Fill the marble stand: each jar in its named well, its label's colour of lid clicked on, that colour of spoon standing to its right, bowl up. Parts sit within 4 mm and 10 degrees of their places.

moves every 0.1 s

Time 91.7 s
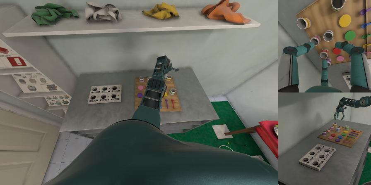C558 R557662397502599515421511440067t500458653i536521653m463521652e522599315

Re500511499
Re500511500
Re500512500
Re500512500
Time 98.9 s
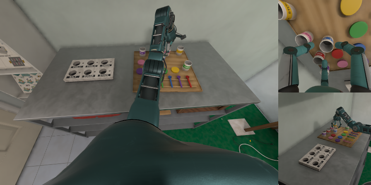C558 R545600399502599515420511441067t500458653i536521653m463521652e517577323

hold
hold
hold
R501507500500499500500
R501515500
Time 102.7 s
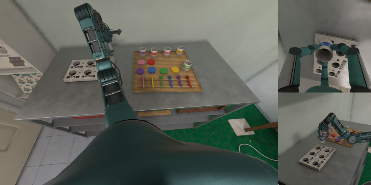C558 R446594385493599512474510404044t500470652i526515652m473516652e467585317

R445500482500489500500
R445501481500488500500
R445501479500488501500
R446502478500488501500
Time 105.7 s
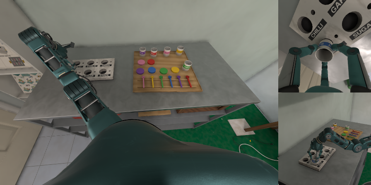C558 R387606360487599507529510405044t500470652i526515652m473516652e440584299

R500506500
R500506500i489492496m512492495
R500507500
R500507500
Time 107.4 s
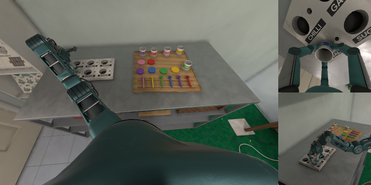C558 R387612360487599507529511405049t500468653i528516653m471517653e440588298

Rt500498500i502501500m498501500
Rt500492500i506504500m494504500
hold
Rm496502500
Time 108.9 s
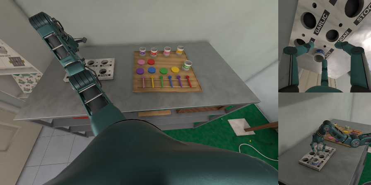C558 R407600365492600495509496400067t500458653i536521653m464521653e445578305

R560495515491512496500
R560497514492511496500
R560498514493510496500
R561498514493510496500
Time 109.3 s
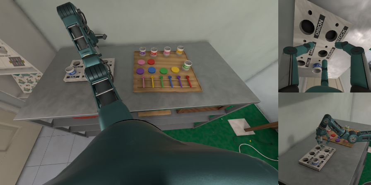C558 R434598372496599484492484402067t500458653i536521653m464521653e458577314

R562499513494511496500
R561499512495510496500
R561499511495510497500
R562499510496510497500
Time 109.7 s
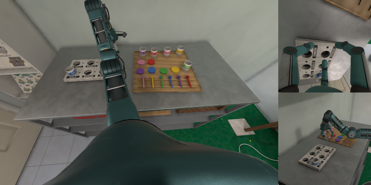C558 R461597377497597477475477406067t500458653i536521653m464521653e472575321

R562500508497510497500
R562500507497510497500
R561500507498509498500
R562500506499509498500
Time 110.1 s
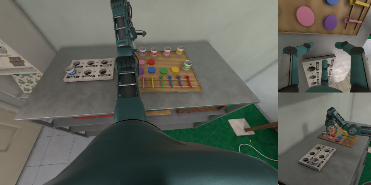C558 R488596380496596474461474412067t500458653i536521653m464521653e488574325

R562500505499510498500
R562500504500510498500
R562501502501509497500
R562501501502509497500
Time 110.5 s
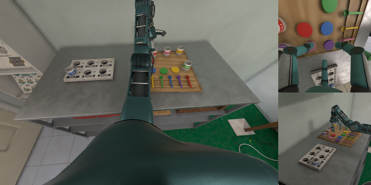C558 R516596382496597474447476419067t500458653i536521653m464521653e503571326

R562501500502509498500
R562501499503509498500
R563501497504509497500
R562502496505510497500
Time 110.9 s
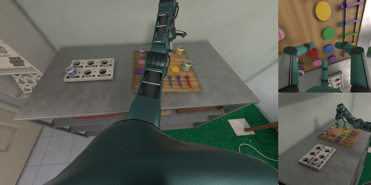C558 R544596381495598480435481426067t500458653i536521653m464521653e519568324

R562502496506510497500
R562501495506509497500
R561502494507510496500
R559502493508510496500
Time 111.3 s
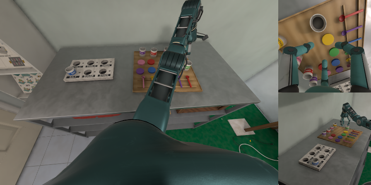C558 R571597379497599490424491436067t500458653i536521653m464521653e533565319

R552502493508511496500
R543503494508511497500
R526509497505508498500
R510514499503504498500
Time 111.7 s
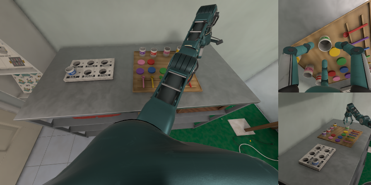C558 R587599377500600499416499446067t500458653i536521653m464521653e541565315

R501511500
R499505500500501500500
hold
hold
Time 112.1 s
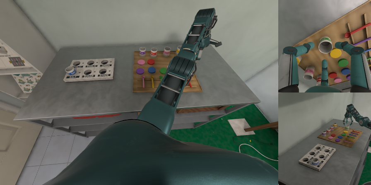C558 R587601377500600500415500447067t500458653i536521653m464521653e541568315

hold
hold
R499508499
R498515498500499499500
R498521499
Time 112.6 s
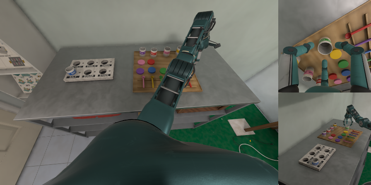C558 R587604377501600500415500447067t500458653i536521653m464521653e541572315

R499522500500500500500
R500518500
R500512500t500503500i497498500m503498500
R500507500t500509500i492495500m507496500
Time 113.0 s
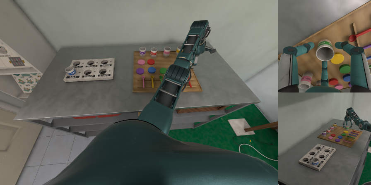C558 R587612377501600500415500447066t500458653i536521653m464521653e541578314

R499504500t500512500i489494500m511494500
Rt500513500i489494500m511494500
Rt500512500i490494500m511494500
R500501500t500502498i496498498m503498498
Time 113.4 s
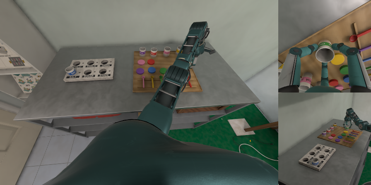C558 R586612377501600500415501447045t500470654i527516654m473516654e541579314

Rt500505497i491495496m508496496
Rt500509495i487492493m512493494
hold
hold
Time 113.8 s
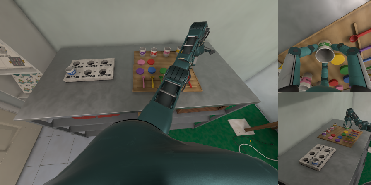C558 R586613377501600500415500447044t500470652i526515652m473515652e541579314

Ri488493495
hold
R500500499
hold
hold
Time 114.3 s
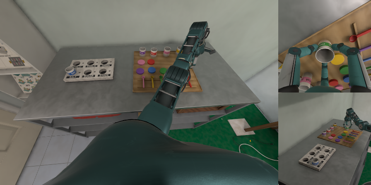C558 R586612377501600500415501447044t500470652i526515652m473515652e541579314

hold
R496489502500498500500
R490477505500495500500
R473476512500492500500
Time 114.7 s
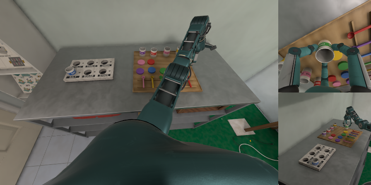C558 R583606378501600500418501443044t500470652i526515652m473515652e540576315

R456483519500490500500
R447489522500490500500
R444494521499490500500
R444496519499490500500
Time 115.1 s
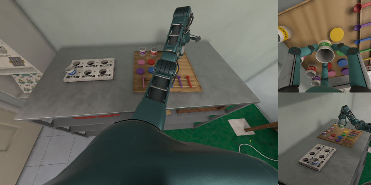C558 R560601387501600499428500430044t500470652i526515652m473515652e529575320

R444496517500491500500
R443497515500491501500
R442498514500491501500
R441498512500491500500
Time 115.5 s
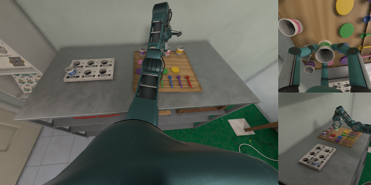C558 R534599394501600500439500421044t500470652i526515652m473515652e515576324

R441499510500490500500
R441500508500490501500
R441500506500490501500
R441499504500490500500
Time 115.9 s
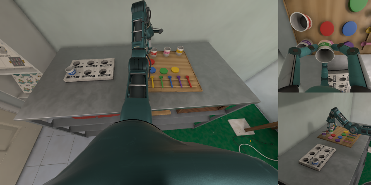C558 R508599397501600500452500413044t500470652i526515652m473515652e501576325

R441500502500490500500
R441501500500490500500
R441501498500490501500
R441501496500489501500
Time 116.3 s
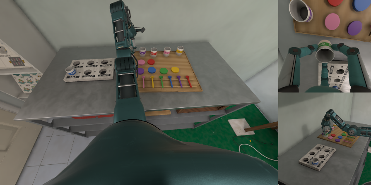C558 R482599397501600500466500406044t500470652i526515652m473515652e486575324

R441502494500489500500
R441502492501489500500
R442502491501489501500
R443503489500488501500
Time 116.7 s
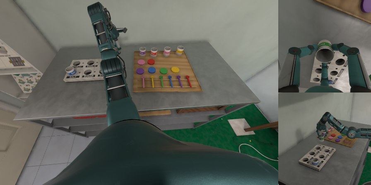C558 R456599393501600500483500402044t500470652i526515652m473515652e473574321

R445503489500487500500
R452503489500487500500
R462504491501488501500
R478510495500491501500
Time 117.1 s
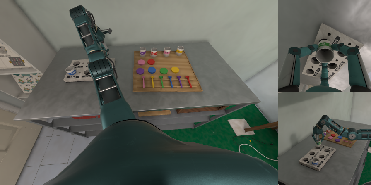C558 R436601389500600501501501400044t500470652i526515652m473515652e463573317

R492514498
R499510500500499500500
hold
hold
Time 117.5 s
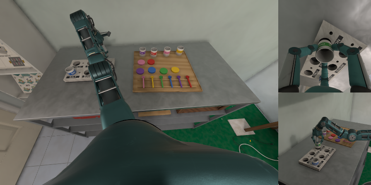C558 R435604388501600501504501400044t500470652i526515652m473515652e462575316

hold
R501503500
R501505500
R501506500
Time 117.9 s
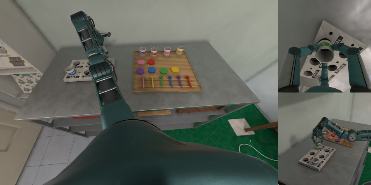C558 R435605388501600501503501400044t500470652i526515652m473515652e462576316

R501506500
R501507500
R501507500
R500506500
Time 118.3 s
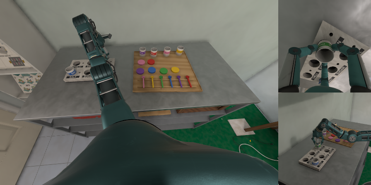C558 R436608388501600501503501400044t500470652i526515652m473515652e462578316

R500506500
R500506500
R500506500
R500507500
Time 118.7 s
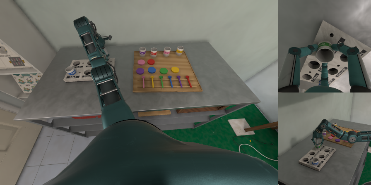C558 R436610388501600501503501400044t500470652i526515652m473515652e462580316

R500507500
R500507500
R500506500
R500504500
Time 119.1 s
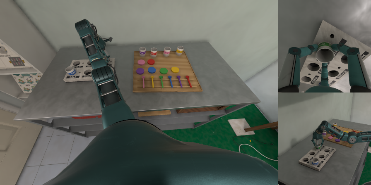C558 R436612389501600501503501400044t500470652i526515652m473515652e462581316

R500502500
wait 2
Rt500505498i492496497m508495497
Rt500501500i498499500m502499500
Rt500499500i501500500m499500500
Rt500499500i501501500m499501500
Rt500498500i501501500m498501500
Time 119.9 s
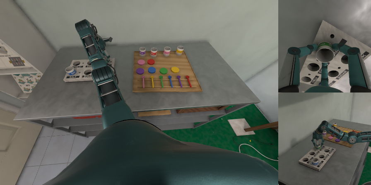C558 R436613389501600501503501400049t500468652i528516653m471516653e462582316

Rt500498500i502501500m498501500
Rt500493500i506503500m494503500
Ri506504500m494503500
Rt500495500
hold
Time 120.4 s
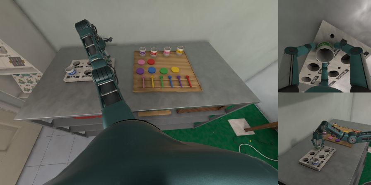C558 R436613389501600501503501400062t500461652i534520653m466520653e462582316

Rt500499500
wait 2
R501487500t500498500i502501500m498501500
R504473502500501501500
R522471511500506503500t500498500
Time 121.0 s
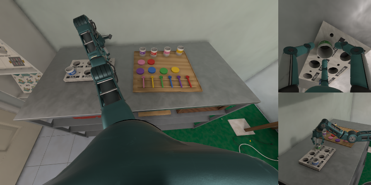C558 R436607389500600501503501400066t500459652i536521653m464521653e463577317

R541478520501511505500
R552486525502512505500
R556494526502511504500
R557497525503511503500
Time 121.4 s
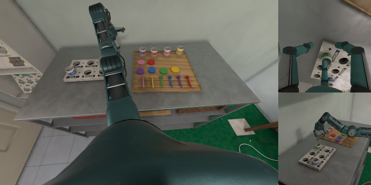C558 R457600399493600503486502401067t500458652i536521653m464521653e475571322

R558498524504510504500
R558498523505510504500
R559498522505510504500
R559498520506510504500
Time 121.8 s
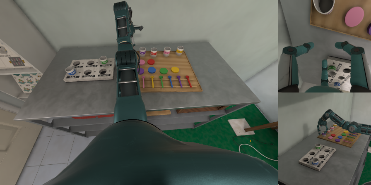C558 R483598410488599511470507405067t500458652i536521653m464521653e490567325

R558497518508511504500
R552498515508510504500
R542500511507509504500
R525506507505507503500
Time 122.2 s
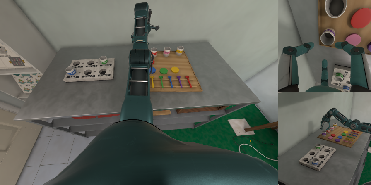C558 R505597417484596523455514412067t500458652i536521653m464521653e503567326

R510512503
R502510501501502500500
hold
R499501500500500500500
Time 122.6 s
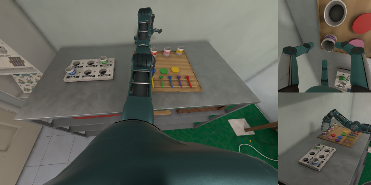C558 R508600418484595526452516414067t500458652i536521653m464521653e505571325

hold
hold
R499507498
R499514497
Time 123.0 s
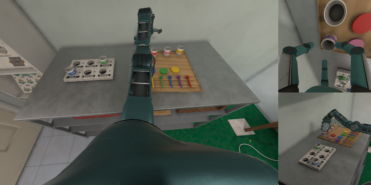C558 R508601418484595526452516414067t500458652i536521653m464521653e504572326

R500521498
R500522499
R500518500
R500512500t500502500i497498500m503498500
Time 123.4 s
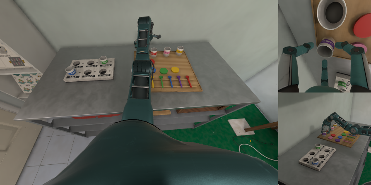C558 R508609417484595526452516414067t500458652i536521653m464521653e504579324

R500507500t500508500i492496500m508496500
R500505500t500512500i489494500m511494500
Rt500512500i489494500m511494500
Rt500512500i489494500m511494500
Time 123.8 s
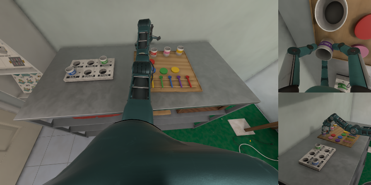C558 R508611417484595526452516414048t500468653i528516653m472516653e504580324

Rt500501499i497498498m503498498
Rt500504497i492495496m508495496
Rt500509496i487493494m513493494
hold
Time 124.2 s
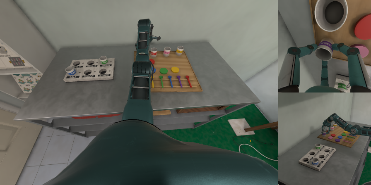C558 R508611417484595526452516414046t500468652i527516653m473516652e504580324

hold
R495489500500498500500t500509497i488493495
R486479500499496499500
R467479499499494498500
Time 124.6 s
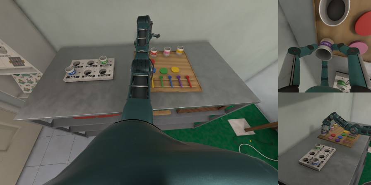C558 R505606417484595525455515412045t500469652i527515652m473515652e503577325

R449485498499492498500
R440487495499490499500
R440488492500489500500
R442488490500489500500
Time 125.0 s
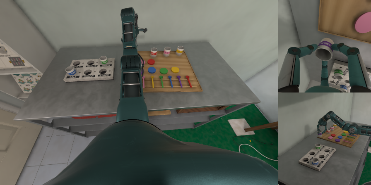C558 R481600415482596522468515406045t500469652i527515652m473515652e491573325

R442489488500489500500
R442488484500488501500
R443488481500488501500
R445489478499488500500
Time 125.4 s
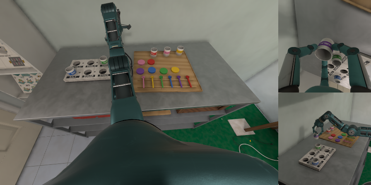C558 R455594408478596519485515402045t500469652i527515652m473515652e479573323

R446490476499488500500
R446492474500489501500
R446497473500489501500
R447504473500489500500
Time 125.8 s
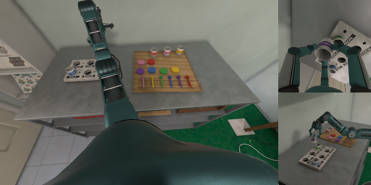C558 R431591396475596514502515401045t500469652i527515652m473515652e467574319

R450511475500489500500
R458518479500490500500
R469522484500492500500
R483524491500495501500
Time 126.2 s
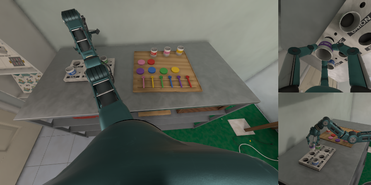C558 R412597387474596511517515403045t500469652i527515652m473515652e458579314

R494521497500498501500
R500513499
hold
hold
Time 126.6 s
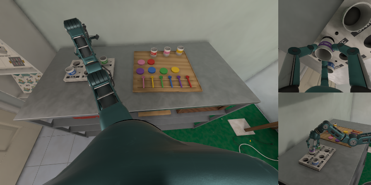C558 R411603386473596510519515403045t500469652i527515652m473515652e458584313

hold
R500502501
R500504502499500500500
R501506502498500500500
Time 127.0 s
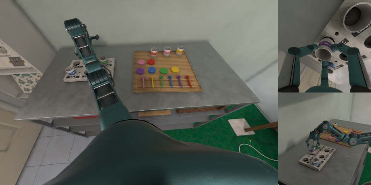C558 R411604386473596509519514403045t500469652i527515652m473516652e458583313

R501506501
R500506500
R500507500
R500507500
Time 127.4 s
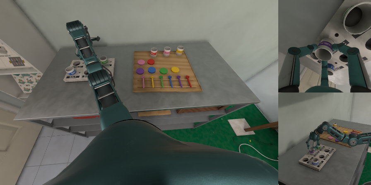C558 R411606386473596508519514403045t500469652i527515652m473515652e458584313

R500506500
R500506500
R500507499m511492495
R500507499m511492495
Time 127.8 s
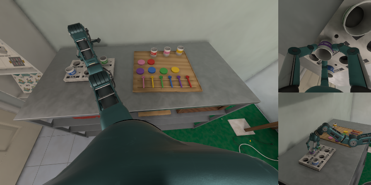C558 R411609386473596508519514403045t500469652i527515652m473515652e458586312

R500506500m511492495
R500506501m511492495
R501505500m511492496
Rm511492496
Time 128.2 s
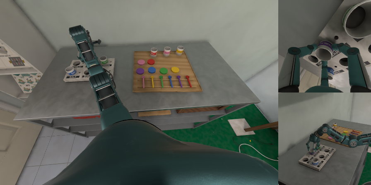C558 R411611386473596508519514403045t500469652i527515652m473515652e459587312

R500501500i489492496m511492496
Ri489492496m511492496
Ri489492496m511492496
Rt500505499i494496498m506496498
Rt500499500i499500500m501500500
Ri501500500m499500500
Rt500499500i501501500m499501500
Rt500498500i502501500m498501500
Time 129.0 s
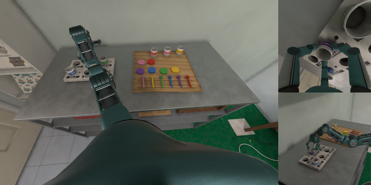C558 R411611386473596508519514403049t500467652i528516653m472516652e459587312

Rt500497500i502501500m498501500
Rt500493500i506504500m494503500
Rt500495500
hold
